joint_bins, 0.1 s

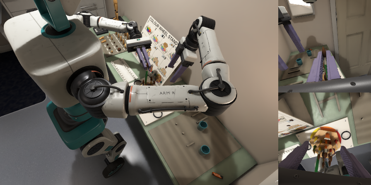R joints 96 44 -90 91 -70 95 88, 453 -195 237, -20 17 -97, -64 -77 0, 90. L joints 61 31 -73 95 -42 54 -77, 367 -98 260, -36 -91 -21, -93 37 0, 10. Torso joints 373. Base. Camera -13 -482 787, 38 44 -82, 77 -63 2

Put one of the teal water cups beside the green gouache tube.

128 128 128 128 128 128 128 180 126 127 128 126 127 128 125 1 128 128 128 128
